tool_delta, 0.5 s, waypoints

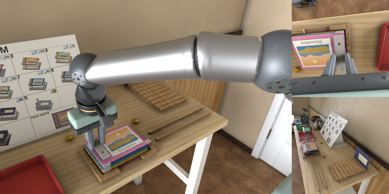R -108 457 483, 2 100 8, -80 6 -60, 21. Camera 536, 3 53 84, 100 -6 0

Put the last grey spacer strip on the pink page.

R503503507500500500495
